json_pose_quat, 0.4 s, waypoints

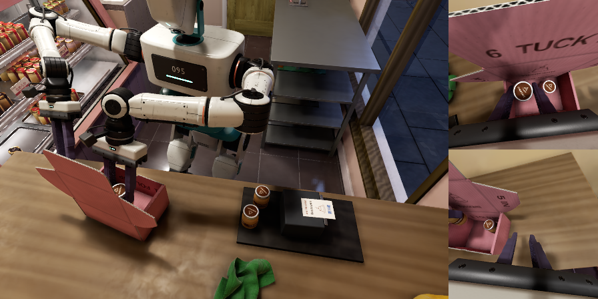R 500 -213 146, 50 21 -84, 1 -97 -24, 32. L 552 39 154, 38 1 -93, 1 -100 0, 48. Base. Camera 811 452 767, -63 -27 -73, -40 91 1
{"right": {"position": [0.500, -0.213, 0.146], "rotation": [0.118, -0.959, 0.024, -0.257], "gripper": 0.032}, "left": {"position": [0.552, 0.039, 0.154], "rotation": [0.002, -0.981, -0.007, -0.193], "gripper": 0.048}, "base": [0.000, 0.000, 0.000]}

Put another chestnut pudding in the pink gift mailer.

{"left": {"position": [0.552, 0.040, 0.080], "rotation": [0.002, -0.981, -0.006, -0.193], "gripper": 0.036}}
